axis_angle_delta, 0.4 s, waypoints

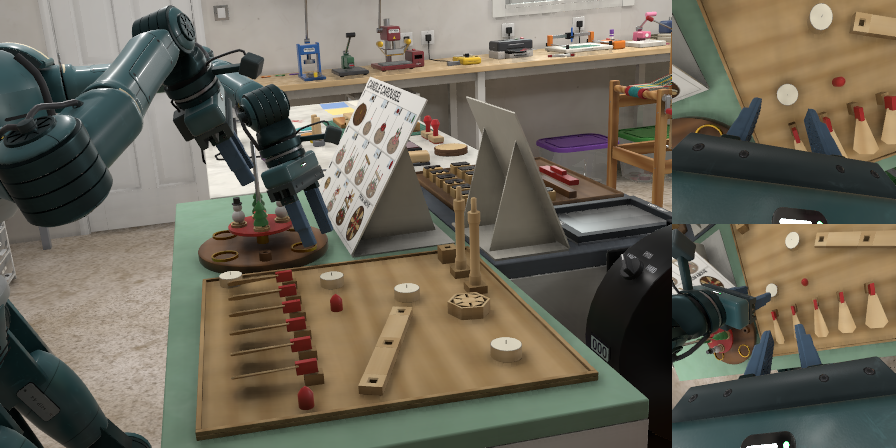R 431 -146 227, 38 23 -90, -1 -97 -25, 30. L 534 -44 92, 29 -17 -94, -50 -87 0, 58. Base. Camera 429 -1167 450, 12 95 -29, 99 -14 -8

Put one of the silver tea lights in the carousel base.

right position: 0.0 0.0 0.0
left position: 1.6 -1.7 -6.4; rotation: -0.63 -0.76 0.14 0.4
base: 0.0 0.0 0.0
